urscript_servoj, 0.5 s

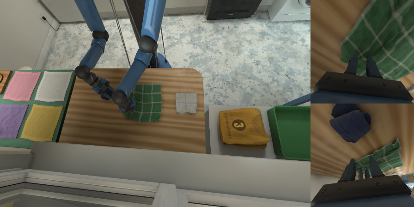R joints 1 4 105 23 -96 -58, 496 -132 221, 20 39 -90, -89 46 0, 40. L joints -23 33 58 0 -91 53, 581 2 175, -1 0 -100, -50 87 1, 27. Torso joints 673. Base. Camera 812 276 1028, -31 -14 -94, -8 99 -12
servoj([0.0103, 0.0614, 1.8367, 0.4068, -1.6769, -1.0155]) # right
rq_move(147) # right
servoj([-0.4038, 0.5742, 1.0147, -0.0012, -1.5953, 0.9265]) # left
rq_move(182) # left
set_torso([0.673])
set_base([0.000, 0.000, 0.0000])

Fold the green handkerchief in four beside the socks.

servoj([0.0443, 0.0496, 1.8412, 0.4395, -1.6447, -1.0007]) # right
servoj([-0.4198, 0.6105, 0.8934, -0.0012, -1.5042, 1.0770]) # left
